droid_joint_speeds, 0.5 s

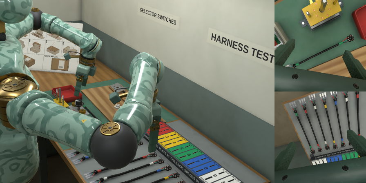R joints 104 72 -82 124 145 -126 98, 380 -322 234, 0 0 -100, 0 100 0, 110. L joints 111 50 -111 111 133 -107 56, 416 263 138, -17 12 -98, 60 80 -1, 104. Torso joints 333. Base. Camera -77 -1044 764, 47 78 -41, 87 -49 6

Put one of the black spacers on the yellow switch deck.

[0.01, 0.00, 0.00, 0.01, 0.01, 0.00, 0.01, 0.00, -0.25, -0.55, 0.15, -0.58, -0.21, -0.24, -1.14, 0.06, -0.001, 0.000, 0.000, 0.000]
